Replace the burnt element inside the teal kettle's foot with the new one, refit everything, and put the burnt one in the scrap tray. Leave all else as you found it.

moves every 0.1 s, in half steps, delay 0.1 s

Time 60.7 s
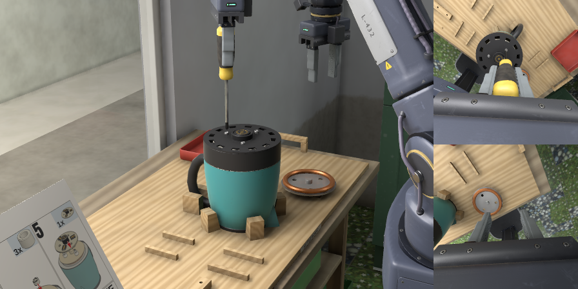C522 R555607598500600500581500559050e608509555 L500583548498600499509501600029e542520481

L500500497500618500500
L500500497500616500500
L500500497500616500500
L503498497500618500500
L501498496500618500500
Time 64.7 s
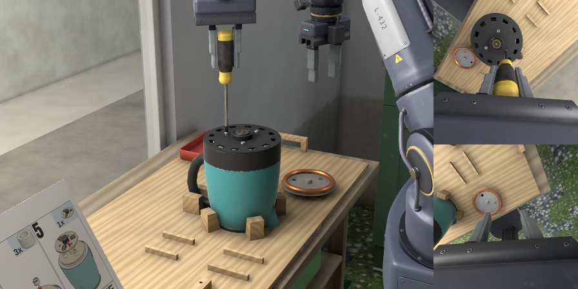C522 R555607598500600500581500559050e607509555 L500585549500600498401500490029e549521489

L503492497
L503478497500506500500
L503476497500546500500
L503490497500590500500
L503500497500612500500
L501502496500618500500
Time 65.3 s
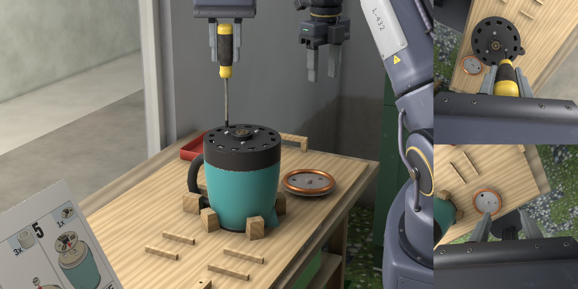C522 R555607598500600500581500559050e608509555 L500582549500600498403500524029e548521487

L501500496501616499500
L501498496501614499500
L503500497500616500500
L503500497500618500500
L501500496500618500500
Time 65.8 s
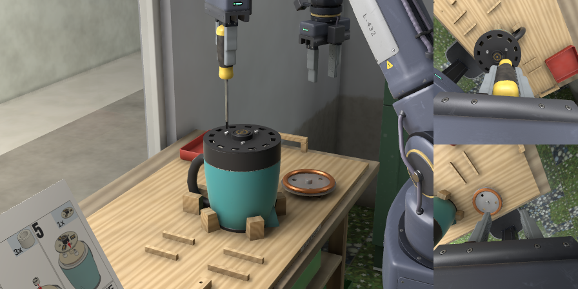C522 R555607598500600500581500559050e608509555 L501583548498600499477500597029e543520482

L500500497500618500500
L500500497500618500500
L501500496500618500500
L501500496500618500500
L500498497500616500500
